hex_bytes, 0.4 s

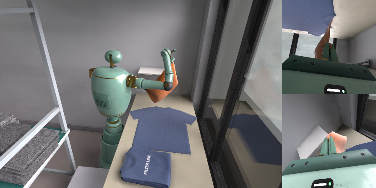R 304 496 1634, 40 57 72, 73 28 -62, 3. L 49 827 1694, 77 64 -8, 17 -9 98, 3. Base. Camera 1877, 0 47 88, 100 -1 0

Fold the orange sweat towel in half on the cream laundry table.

75D9F6A72721651AE5FFF84C8B964B7329EB815FF3800800800
